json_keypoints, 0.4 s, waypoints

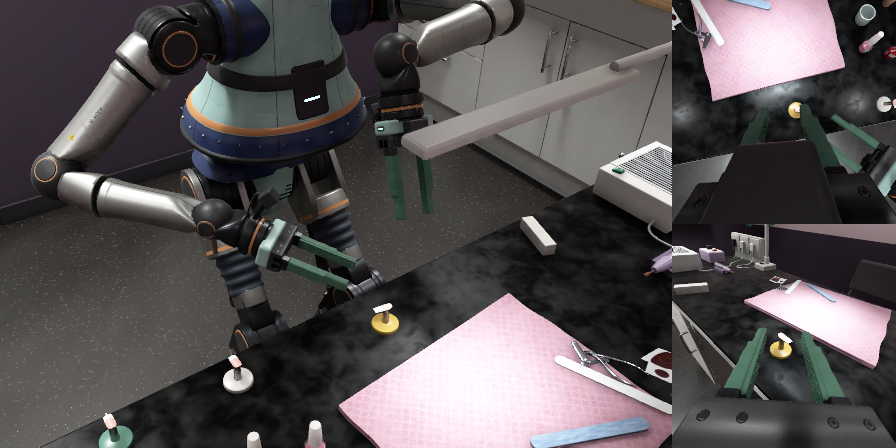R 460 -147 99, 74 62 -26, 64 -77 0, 43. L 506 -52 214, 46 -13 -88, -11 -99 9, 39. Camera 1106 -625 793, -65 47 -60, 57 82 1
{"right": {"points": [371.3, -221.6, 130.9, 439.6, -122.9, 99.2, 480.4, -171.5, 99.4]}, "left": {"points": [450.8, -35.9, 319.2, 502.6, -81.3, 216.6, 509.0, -22.6, 211.0]}}

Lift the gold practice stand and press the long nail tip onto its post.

{"done": true}
